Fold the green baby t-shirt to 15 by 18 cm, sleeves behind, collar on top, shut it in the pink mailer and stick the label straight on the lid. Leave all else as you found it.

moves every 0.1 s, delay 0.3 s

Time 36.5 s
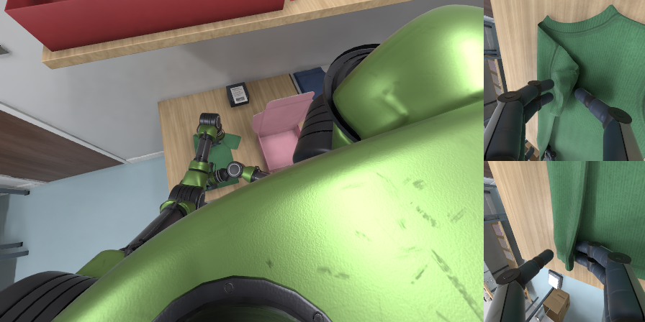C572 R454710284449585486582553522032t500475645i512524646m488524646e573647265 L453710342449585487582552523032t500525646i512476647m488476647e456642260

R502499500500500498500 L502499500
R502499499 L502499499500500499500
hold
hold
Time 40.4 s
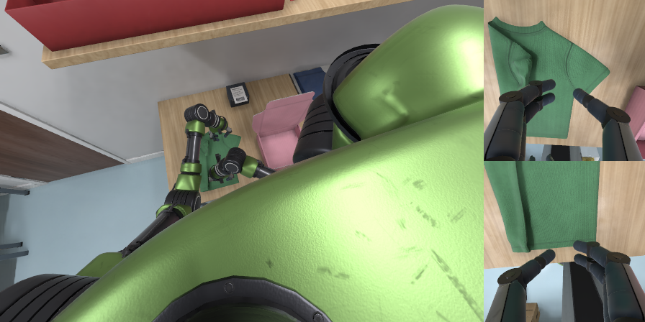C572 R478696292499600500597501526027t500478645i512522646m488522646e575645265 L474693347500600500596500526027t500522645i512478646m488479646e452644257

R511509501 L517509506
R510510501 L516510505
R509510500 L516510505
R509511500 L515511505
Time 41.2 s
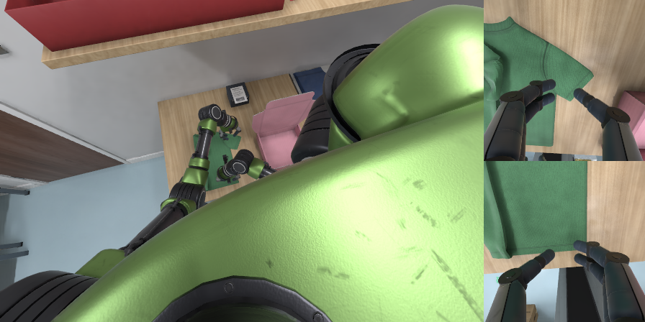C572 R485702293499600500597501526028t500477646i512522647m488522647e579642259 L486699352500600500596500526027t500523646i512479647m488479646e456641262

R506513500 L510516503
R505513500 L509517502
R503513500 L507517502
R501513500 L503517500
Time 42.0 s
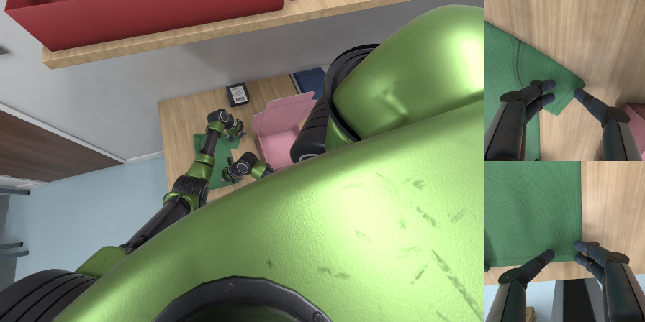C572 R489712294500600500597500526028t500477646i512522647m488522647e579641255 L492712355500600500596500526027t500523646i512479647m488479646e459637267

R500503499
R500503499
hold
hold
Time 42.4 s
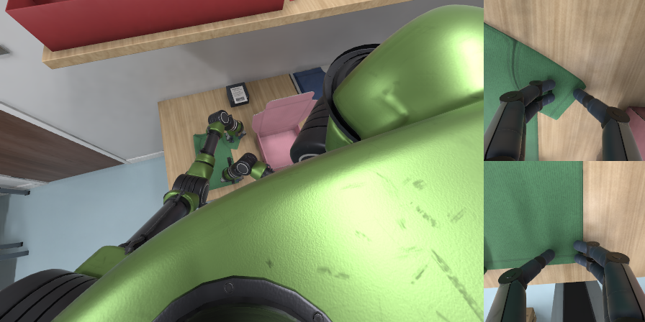C572 R489713295499600500597501526028t500477646i512522647m488522647e579642256 L493713355500600501596500526027t500522645i512478647m488478646e460637268

Li500501499
hold
Rt500501500i500499500m500499500 Li500501500m500500501
Rt500505500i500495500m500495500 L498503498t500496500i500504500m500504500
R498503498 L496503498
R497503498t500505500i500495500m500495500 L495503497t500496500i500504500m500505500
R497503498t500505500i500495500m500495500 L495503497t500496500i500504500m500505500
R497503498t500504500i500495500m500495500 L495503497t500496500i500504500m500504500
R497503498t500504500i500495500m500496500 L495503497t500496500i500504500m500504500
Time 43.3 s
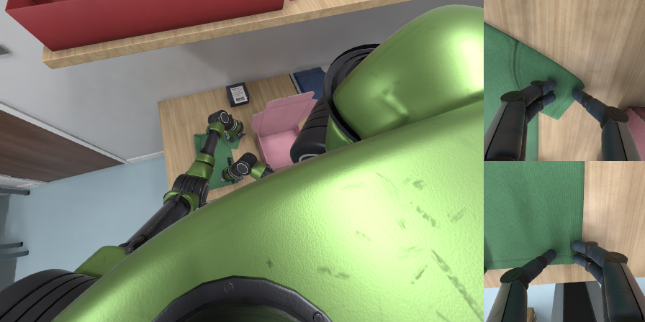C572 R489713295499600500597501526021t500480645i512519647m488519646e579642256 L492713355500600501596500526022t500519645i512481646m488481646e460637268

R497503498t500504500i500495500m500496500 L495503497t500496500i500504500m500504500
R497502498t500504500i500495500m500496500 L495503497t500497501i500504501m500504501
R496502498t500504500i500495500m500496500 L495503497t500497501i500504501m500504501
R496502498t500504500i500495500m500496500 L495503496t500496500i500504500m500504500
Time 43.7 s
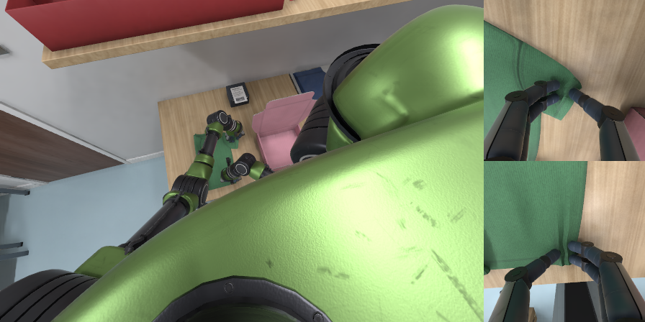C572 R487713294499600500597501526011t500486645i512514646m488514646e579642257 L491713355500600501596500526012t500515645i512486646m488486646e459637268

R497502498t500504500i500495500m500496500 L495503497t500496500i500505500m500505500
Rt500504500i500495500m500496500 Lt500496500i500505500m500505500
Rt500504500i500494500m500495500 Lt500496500i500505500m500505500
Rt500500501i500499499m500495500 Lt500496500i500505500m500505500
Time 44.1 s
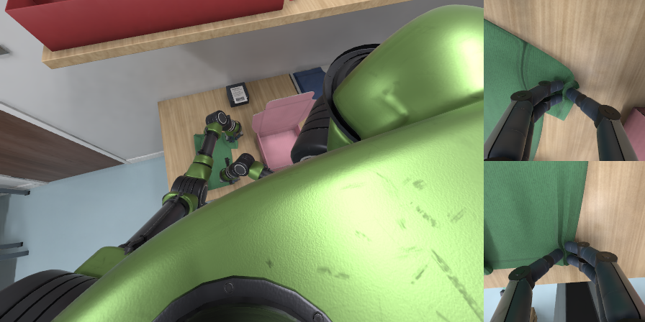C572 R486713294499600500597501526003t500490645i512509647m488510646e578643258 L490713355500600501596500526004t500511645i512490647m488490647e458637267

Ri500500499m500494500 Lt500501500i500506500m500506500
Rt500500499m500493499 Lt500494497i500506497m500505497
Rt500507497i500494498m500494497 Lt500484492i500513493m500513493
Rt500516492i500487495m500488494 Lt500475486i500519489m500518489
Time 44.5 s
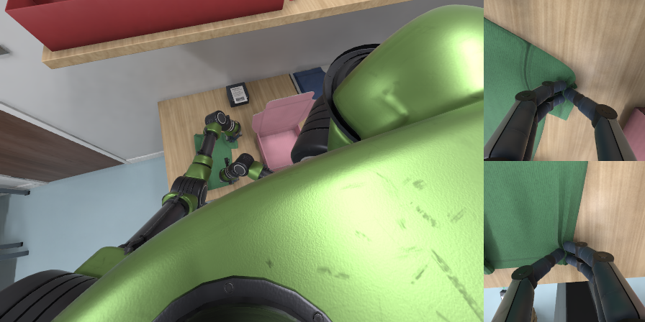C572 R486713294499600500597501526000t500491646i512507648m488508647e578643259 L489713355500600501596500526000t500508646i512494647m488495647e458638267

Rt500524487i500480491m500482490 Lt500474485i500520489m500520489
Rt500525486i500480490m500481490
Rm500482490
hold
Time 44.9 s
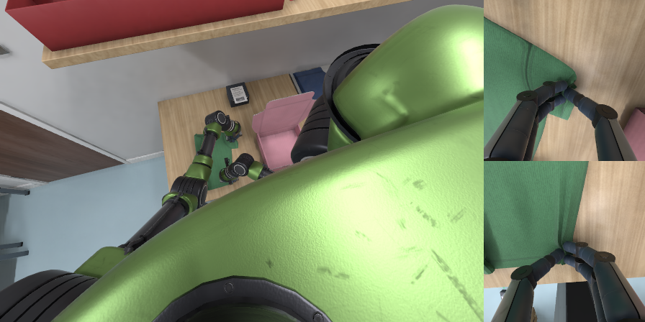C572 R486713294499600500597501526000t500492645i512506646m488505647e578643259 L489713355500600501596500526000t500507645i512496647m488496646e458638267

hold
L499501497
R500500498500500499500 L499498497
R500499498 L498495497500500499500
R499497498500500498500 L498491498t500476486
R499495498 L496486498501500498500
R498494498501500498500 L495483497
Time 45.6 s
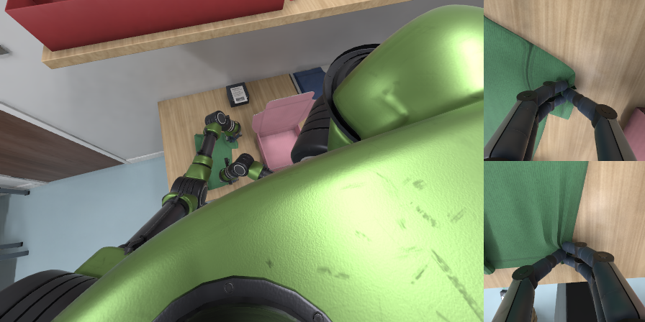C572 R486713294499600500597501526000t500494644i512506646m488504646e578643259 L489713354500600501596500526000t500507645i512496647m488496646e458638266

R498494498501500497500 L493482497501500498500
R497494498501500496500 L492482496501500497500
R496494498501500496500 L489482496501500496500
R495494498501500495500 L487482496501500495500
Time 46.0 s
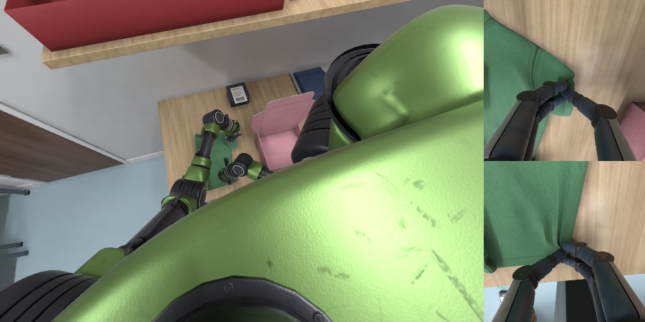C572 R486712293501600500597499526000t500495644i512506646m488504646e578643260 L488709353502600501596498526000t500506645i512496647m488496646e457639264

R494494498502500495500 L484483495501500494500
R494495497502500494500 L482484494501500494500
R494496497502500494500 L481486494501500494500
R493496497501500494500 L480488493501500494500
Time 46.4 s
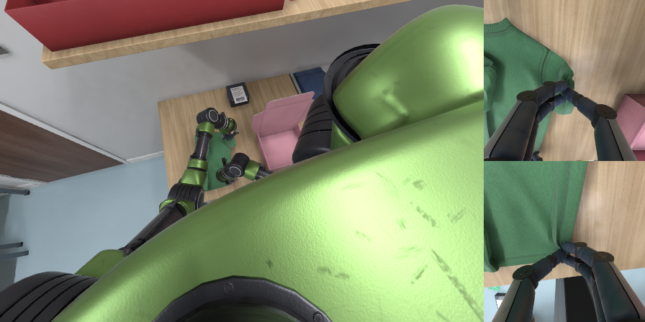C572 R485710293505600501596494526000t500495644i512506646m488504646e577644263 L485704353505600502596494526000t500506645i512496647m488496646e455641261

R493497497501500494500 L479491493502500494500
R493497497502500493500 L478492493502500494500
R493498497502500493500 L477493493502500493500
R493498497502500493500 L476494493501500493500
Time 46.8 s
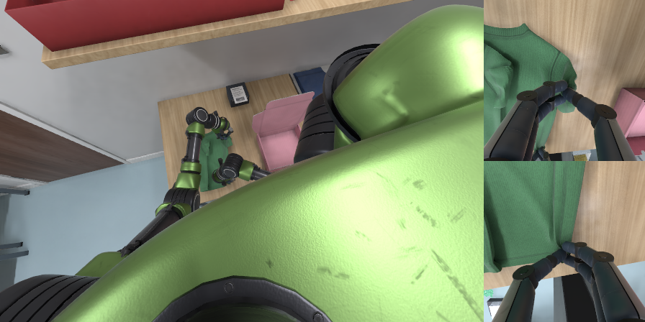C572 R483709292513599504596487526000t500495644i512506646m488504646e574646267 L479698351513599504596487526000t500506644i512496647m488496646e451643257

R493499497502500493500 L477496493502500493500
R494499497502500493500 L478498493502500494500
R495499498502500493500 L479501493502500494500
R496500498502500493500 L480503494501500494500
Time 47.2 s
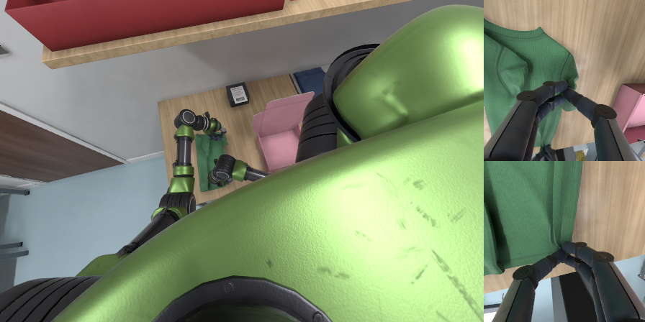C572 R481708292520598506594479525000t500495644i512506646m488504646e569649271 L472695349521598506594478526000t500506644i512496647m488496646e447645254

R495501498502500494500 L481505494501500493500
R496502498502500494500 L482507494502500493500
R496502498501500494500 L483508494502500494500
R497502498502500493500 L484509494502500494500
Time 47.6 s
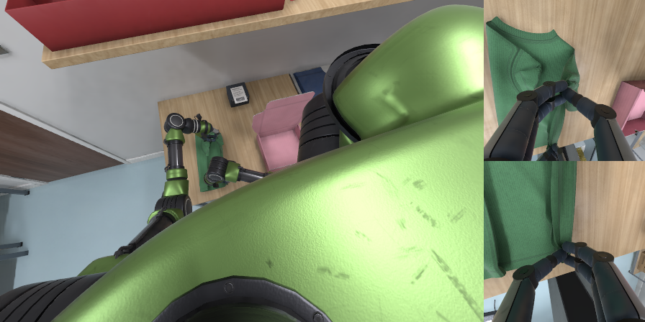C572 R479708291529595508592470525000t500495644i512506646m488504646e563650274 L464695347528595509592470525000t500505644i512496647m488497646e444646252

R497503498502500493500 L484510494502500493500
R497503498502500492500 L485511494502500492500
R497504499502500492500 L486513495502500492500
R497504499502500492500 L487514496502500492500
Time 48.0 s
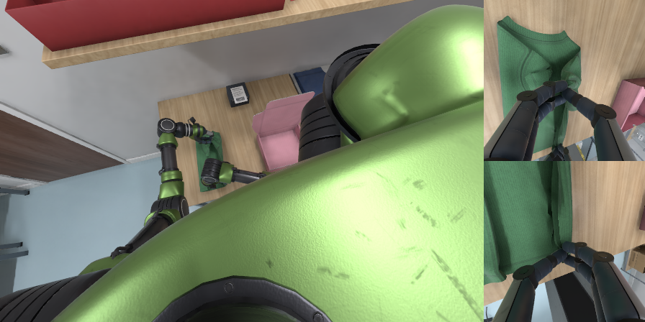C572 R474711292536593510590463523000t500495644i512506646m488504646e554654276 L455700346536593510590462524000t500505644i512496647m488497646e437648252

R498504499502500493500 L489514496502500493500
R499503498502500494500 L491513496502500494500
R499502498501500496500 L494511496501500496500
R500502499501500497500 L495508498501500497500
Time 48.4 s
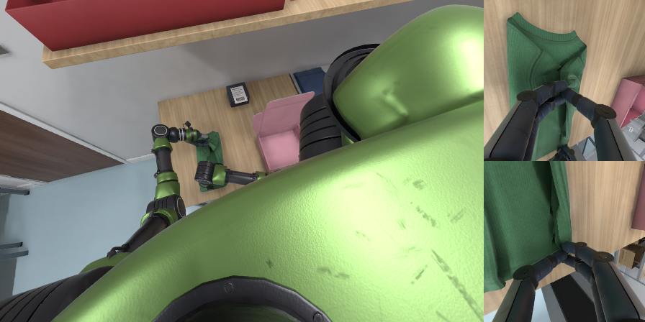C572 R473712292546588512585452522000t500496644i512506646m488504646e548655277 L449705345546588513585452523000t500505644i512496647m488497646e434648253

hold
R500500499500500499500
hold
hold
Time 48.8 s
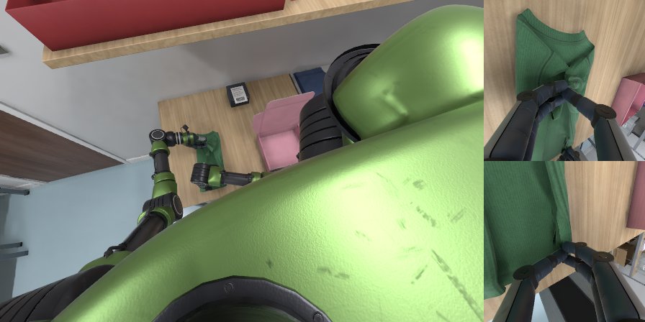C572 R473713292551585513582447521000t500496644i512506646m488504646e544655278 L447709344551585514582447522000t500505644i512496647m488497646e432647254

hold
R501500500
hold
L501500499
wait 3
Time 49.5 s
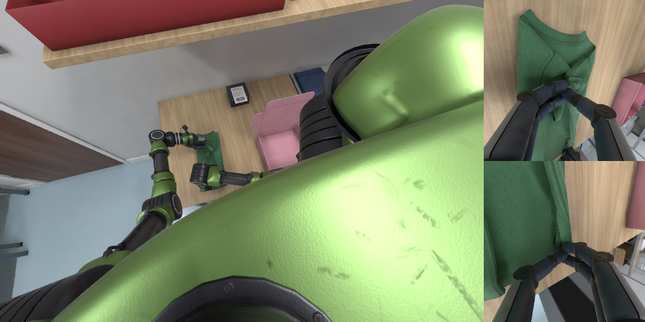C572 R473713292552584513581446521000t500496644i512506646m488504646e544655278 L446710344552584514581446522000t500505644i512496647m488497646e432646255

R500499499t500520487i500481490 L500499499t500478487m500519490
R499499499t500511492i500490494m500491494 L499499499t500488492i500510493m500510494
R498499498500500501500t500493500i500506499m500507499 L498499499500500501500t500506499i500493498m500492499
R498499498t500481502i500519501m500514500 L498499499t500518502i500483500m500483500
R498499498500500502500t500478503i500520502m500517501 L498499498500500502500t500522503i500480501
R498499499t500484502m500516501 Lt500516502m500484501
Ri500507501m500509501 L498499499t500507500i500493500m500491500
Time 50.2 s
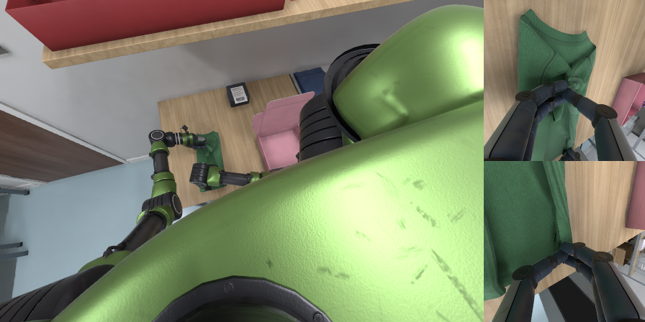C572 R473713292552584513582446521000t500496642i512504645m488506645e544655278 L446710344552584514581446522000t500506643i512494645m488495645e432646255

R498499499500500501500 L498498499499500501500t500501500i500498500m500495500
hold
R498499499500500501500 L498499499499500501500
R498499499499500501500 L498499499500500501500
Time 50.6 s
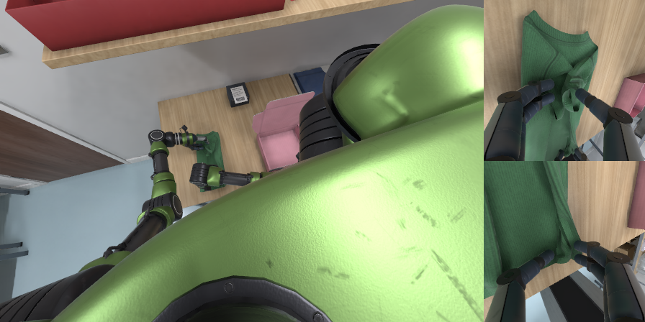C572 R472713291551585513582448521031t500475645i512523647m488524646e544655278 L445710343551585514582448522033t500526645i512476646m488477646e432647254

R498499498499500502500t500499501 L498499499500500502500
R498499498 L499499498
L499499498
R499499499
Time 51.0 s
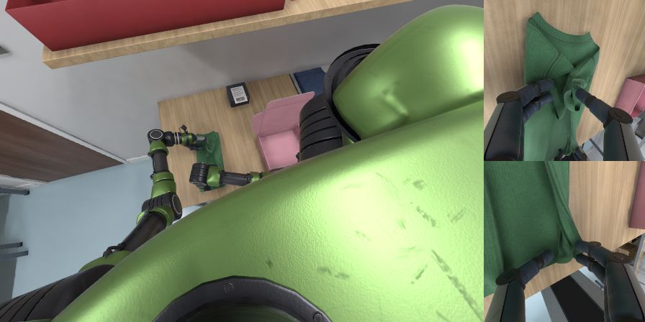C572 R471713291550586513583448521032t500475645i512524647m488525647e544655278 L444709343550586513583449522033t500526646i512476646m488475646e431646254

hold
hold
hold
hold
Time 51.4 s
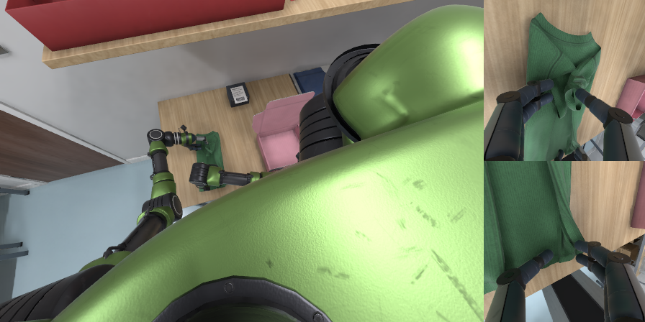C572 R470712291549587513584450522033t500474646i512524647m488525647e544655278 L444709343548587513584450522033t500526646i512476646m488475646e432647254

hold
hold
R501500500
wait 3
Rt500500499
R501499499500500501500 L500499499500500501500
R500498499500500502500 L500497499
R500496499500500503500 L499495499499500502500
R500494499499500504500 L499492499499500503500
R500492499499500505500 L498490498499500505500
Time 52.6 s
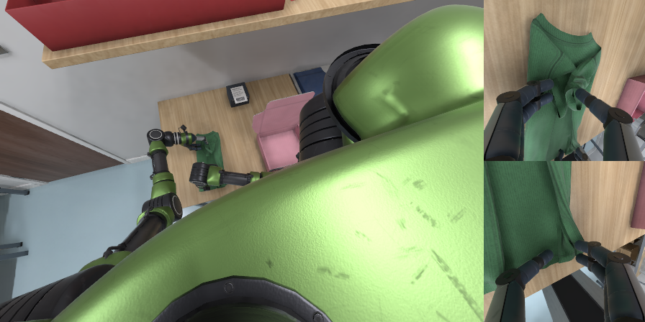C572 R470712291548587512584450522033t500474645i512524647m488525647e544655278 L443709343548587513584450522033t500526646i512476646m488475646e432647254

R501491499498500507500 L498487498499500506500
R501489500498500508500 L499485497498500508500
R502488500497500511500 L501484498497500511500
R503488501497500512500 L503483497496500514500
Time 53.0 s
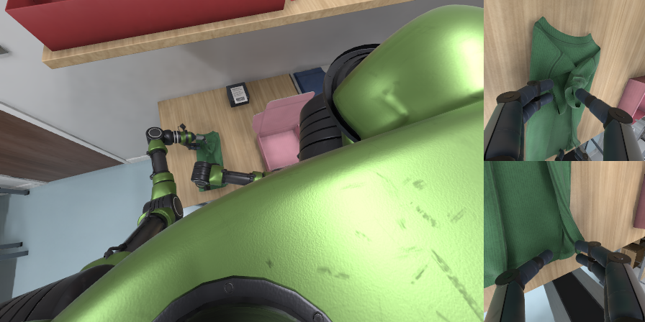C572 R470710291543589511587455522033t500474645i512524647m488525647e546655278 L443707343544589512586454523033t500526646i512476646m488475646e432647253

R505488503496500514500 L505483495496500515500
R507488505496500515500 L508483493496500516500
R510488507496500516500 L509483490496500516500
R511488508496500516500 L510483489496500516500
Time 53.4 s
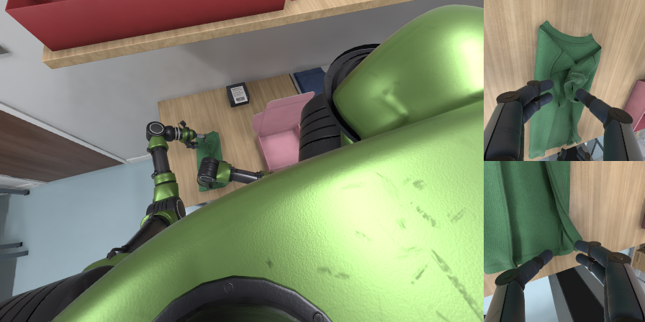C572 R470706291531595508592468524033t500474645i512524647m488525647e553654276 L442701342531595509591468524033t500526646i512476646m488475646e435648251

R512489508497500515500 L510485488496500515500
R510491508497500513500 L509487489496500513500
R508493506498500510500 L507490491497500510500
R506495505499500507500 L505493493498500507500
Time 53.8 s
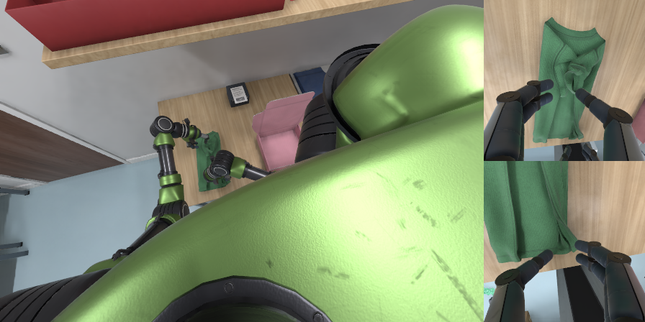C572 R476700293512599503596488526033t500474645i512524647m488525647e567649271 L448693337512599504596487526033t500526646i512476646m488475646e443647247

L503496495
hold
hold
hold
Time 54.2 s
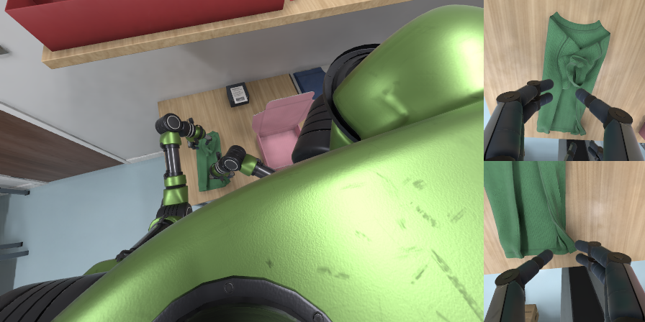C572 R479698295500600500597500526033t500474645i512524647m488525647e573646263 L450690335500600501596500527033t500526646i512476646m488475646e445648245

R503500498499500501500 L503500500500500501500t500505500i500494500m500495500
R505500498499500502500 L505501502499500502500t500506500m500494500
R508501497499500504500 L508501504499500504500
R509502497499500506500 L510502506499500506500
R511504495498500508500 L512504508498500507500
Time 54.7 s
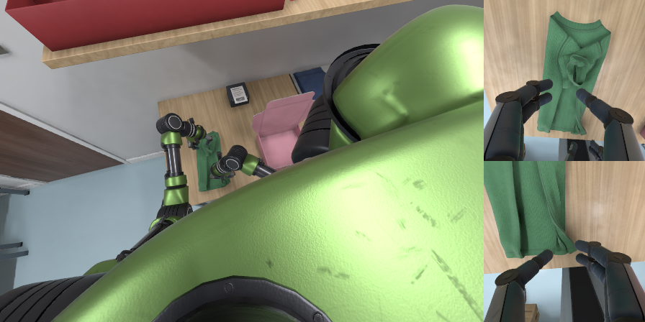C572 R479698295499600500597501526033t500474645i512524647m488525647e574646262 L451690334499600500596501527038t500528646i512473646m488473646e446648245

R511505495498500509500 L514506509498500509500
R511507495497500509500 L514508509498500509500
R510508495497500509500 L513509508498500510500
R508509495497500510500 L511510508498500510500
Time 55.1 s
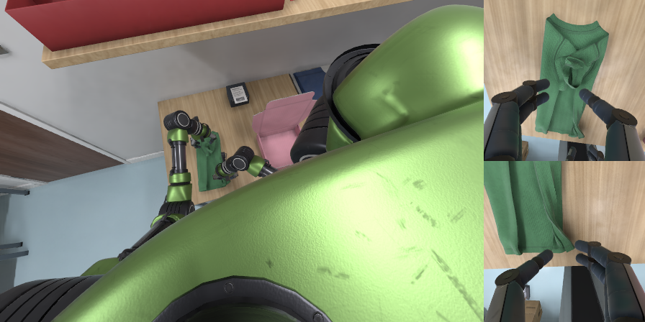C572 R482699294492600498596509526033t500474645i512524647m488525647e578643257 L454691337492600498596509527045t500532646i512470646m488469646e447647248

R506510495498500510500 L511511507498500510500
R505511497498500510500 L510511506498500509500
R503512497498501510500 L509512505498500509500
R501513498497500510500 L507514505498500509500
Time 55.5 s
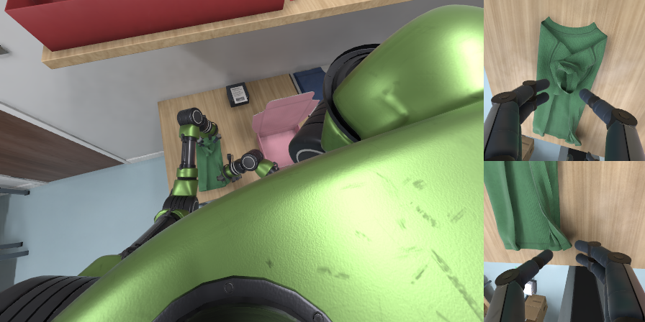C572 R485701293482598494595519526033t500474645i512524647m488525647e580639248 L458694340481598495595520526045t500532646i512470646m488469646e450646252

R499514497498500509500 L506515505498501510500
R498514497498500508500 L505515503498501509500
R497513497498500507500 L504513502498500507500
R497511498498500506500 L503511501499500505500
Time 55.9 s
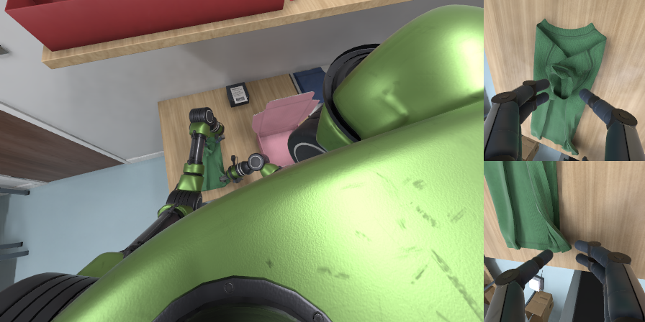C572 R486706292468594491591533524033t500474645i512524647m488525647e577637240 L461699343468595492591533525045t500532646i512470646m488469646e453644256

R498508498499500505500 L501508501499500504500
L501505500
hold
hold
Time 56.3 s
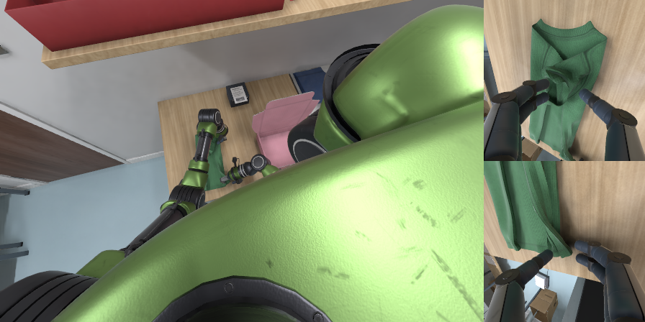C572 R485711291460591489588541524033t500474645i512524647m488525647e572638238 L462704344460591489588541524045t500532646i512470646m488469646e456642260

hold
R499500499
hold
L499499499
hold
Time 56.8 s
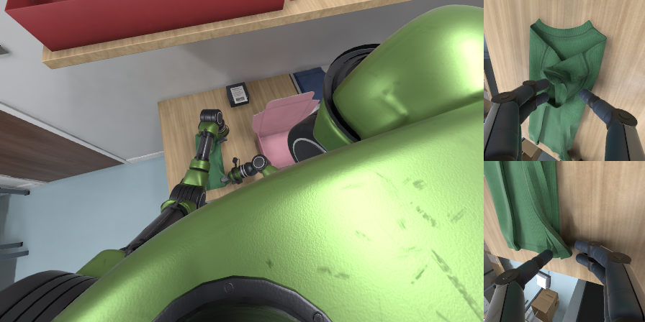C572 R485711291459590489587543523033t500474645i512524647m488525647e571638237 L462705344459591489587543524045t500532646i512470646m488469646e457641261

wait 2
R500500499t500503501i500495500m500496500 L498500498
Rt500504501m500495500 L496501498
R500501499t500505500i500494500m500495500 L494502498
Rt500506500i500494500m500495500 L493502498
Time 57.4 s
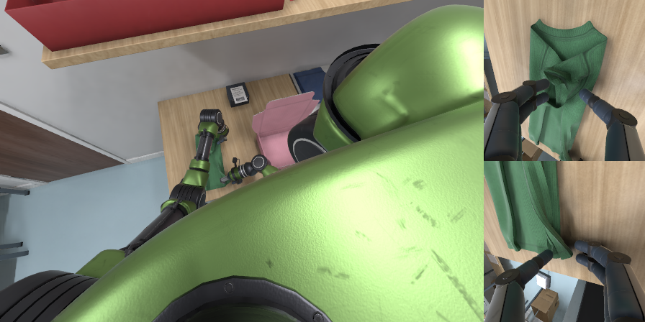C572 R485711291459590489587543523033t500474645i512524647m488525647e572638237 L462705344459591489587542524045t500532646i512470646m488469646e456641261

Rt500506500i500494500m500495500 L491502497
Rt500505500i500494500m500495500 L489502497
Rt500506500i500494500m500495500 L487502497
Rt500506500i500494500m500495500 L487501497
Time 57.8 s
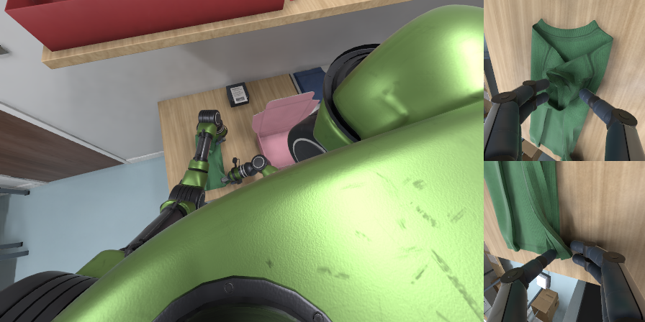C572 R485712291459590489587543523020t500480646i512517647m488518647e571638237 L460706344459591489587542524045t500532646i512470646m488469646e456642260

Rt500506500i500494500m500495500 L487500496
Rt500506500i500494500m500495500 L488500496
Rt500506500i500494500m500495500 L487500496
Rt500506500i500494500m500495500 L487499497
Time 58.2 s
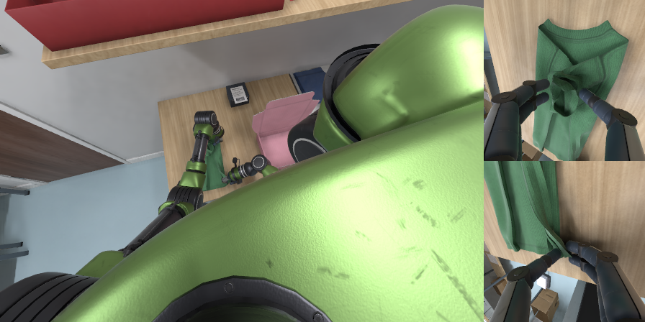C572 R485712291459590489587543523007t500487646i512510647m488513647e571638237 L455707343459591489587542524045t500532646i512470646m488469646e454642259

Rt500506499i500494499m500494499 L487499497
Rt500507499m500494500 L487499497
Rt500503499i500496498m500494500 L488500497
Rt500505498i500494498m500498499 L490499497
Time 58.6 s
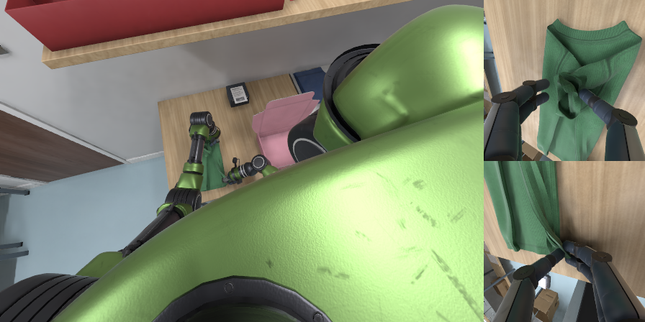C572 R485712291459590489587543523000t500492647i512506648m488507647e571638237 L451707342459591489587542524045t500532646i512470646m488469646e453643258

Rt500514493i500486494m500491495 L493499497
Rt500523487i500479490m500484491 L495499497
Rt500529482i500475486m500479488 L497500498
Rt500528483
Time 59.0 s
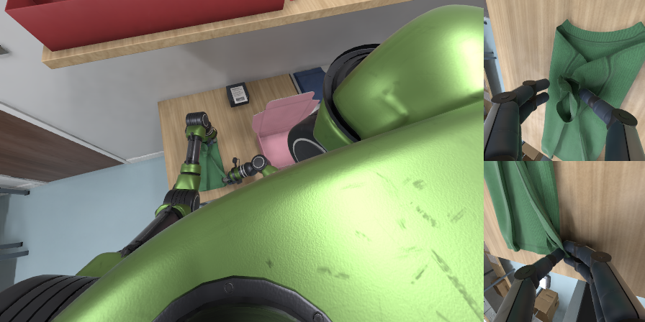C572 R485712291459590489587543523000t500493647i512506649m488505648e571638237 L447707341459591489587542524045t500532646i512470646m488469646e451643257

Rm500482490
Rt500526484
hold
L500499499
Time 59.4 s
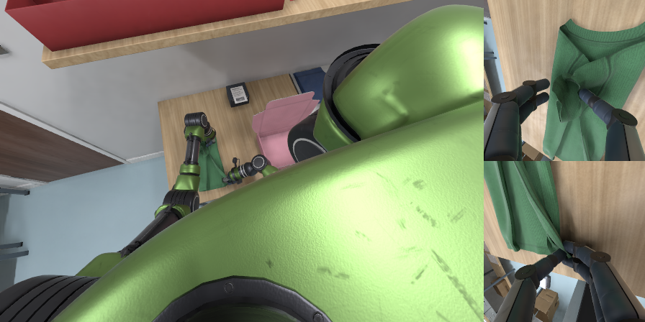C572 R485712291459590489587543523000t500495646i512505648m488502646e571638237 L446707341459591489587542524045t500532646i512470646m488469646e451644257

hold
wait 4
R500499498501500498500 L499499499
R499497498501500497500 L498499499
R499495498501500495500 L497499498
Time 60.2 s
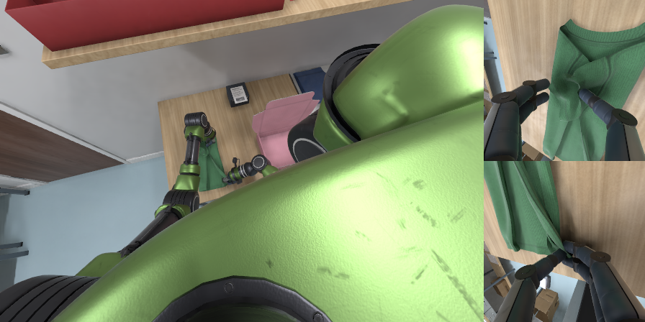C572 R485712291459590489587543523000t500495646i512505648m488502646e571638237 L446707341459591489587542524045t500532646i512470646m488469646e451644257

R498494499502500493500 L496500498
R497493499503500491500 L495500497
R495492498503500490500 L495500498
R494492498503500489500 L494499498
